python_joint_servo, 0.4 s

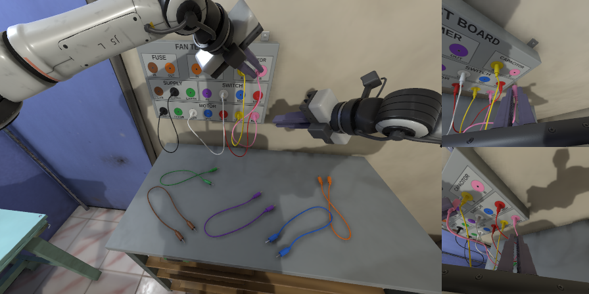R joints 100 67 -94 122 -120 41 97, 571 -175 253, 76 42 -50, -7 -71 -70, 7. L joints 104 18 -79 85 -108 54 89, 619 -94 383, 64 -58 -51, -7 -70 71, 10. Torso joints 304. Base. Head 0 40. Camera 155 -1 503, 77 0 -64, 0 -100 0
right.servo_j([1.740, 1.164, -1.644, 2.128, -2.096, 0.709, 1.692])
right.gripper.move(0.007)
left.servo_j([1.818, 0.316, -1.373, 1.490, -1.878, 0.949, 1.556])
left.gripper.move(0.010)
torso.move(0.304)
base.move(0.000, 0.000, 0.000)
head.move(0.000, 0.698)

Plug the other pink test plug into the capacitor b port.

right.servo_j([1.767, 1.221, -1.643, 2.191, -2.063, 0.729, 1.680])
right.gripper.move(0.000)
left.servo_j([1.783, 0.225, -1.388, 1.346, -1.892, 0.893, 1.495])
left.gripper.move(0.000)
torso.move(0.303)
